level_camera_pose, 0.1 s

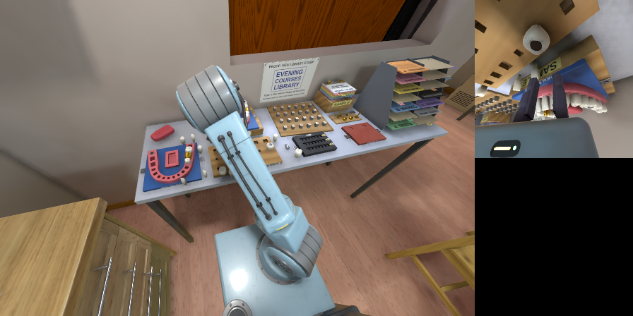R -71 527 590, 7 97 25, -98 1 22, 24. Base. Head -14 51. Camera 1534, 0 78 63, 100 0 0
R482632397507597525402501522024 B500500500 E500500

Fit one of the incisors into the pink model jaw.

R491634403509595530404501527024
